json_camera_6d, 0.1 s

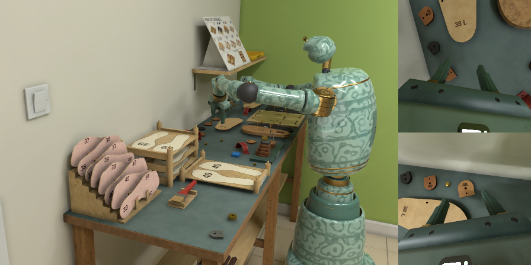R 144 -137 2390, -64 73 22, 0 -30 96, 74. L 98 -72 2089, -2 79 61, 68 46 -57, 58. Base. Camera 645, 2 -95 -30
{"right": {"position": [0.144, -0.137, 2.390], "rotation": [-0.766, -0.613, -0.192, -0.004, -0.295, 0.955], "gripper": 0.074}, "left": {"position": [0.098, -0.072, 2.089], "rotation": [0.730, -0.403, 0.552, 0.683, 0.458, -0.569], "gripper": 0.058}, "base": [0.000, 0.000, 0.000]}

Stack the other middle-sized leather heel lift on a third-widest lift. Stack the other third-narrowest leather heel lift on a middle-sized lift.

{"right": {"position": [0.144, -0.137, 2.391], "rotation": [-0.766, -0.613, -0.192, -0.004, -0.295, 0.955], "gripper": 0.074}, "left": {"position": [0.058, -0.068, 2.084], "rotation": [0.416, -0.574, 0.705, 0.909, 0.291, -0.299], "gripper": 0.062}, "base": [0.000, 0.000, 0.000]}
